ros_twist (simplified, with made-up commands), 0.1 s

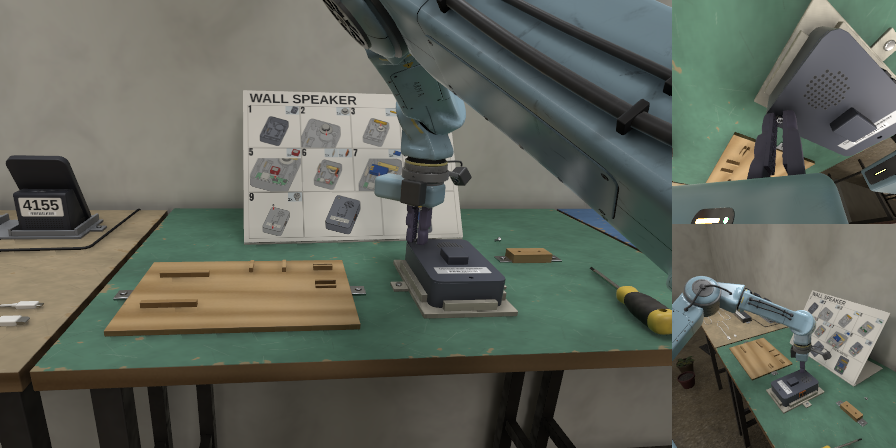R 638 -93 862, 0 -1 -100, -86 -52 0, 8. Base. Camera 79 264 1091, 89 -34 -31, -35 -94 3

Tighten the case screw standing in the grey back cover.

twist: {linear: {x: 0.000, y: 0.000, z: 0.000}, angular: {x: 0.00, y: 0.00, z: 0.00}}
gripper: {position: 0.006}
cmd_vel: {linear: {x: 0.000, y: 0.000}, angular: {z: 0.00}}
